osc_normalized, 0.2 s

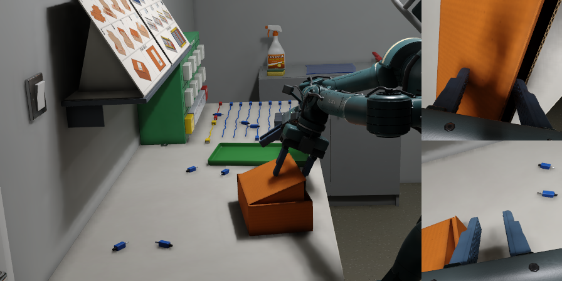R 501 -147 147, 83 -18 -53, -22 -98 0, 30. L 478 54 108, 42 -1 -91, -91 4 -42, 58. Base. Camera 823 1620 667, -9 -96 -28, -99 11 -6

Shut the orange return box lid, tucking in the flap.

[-0.002, -0.001, 0.002, 0.000, 0.000, 0.000, 0.45, -0.001, 0.004, 0.003, -0.005, 0.034, 0.002, -0.19, 0.000, 0.000, 0.000]
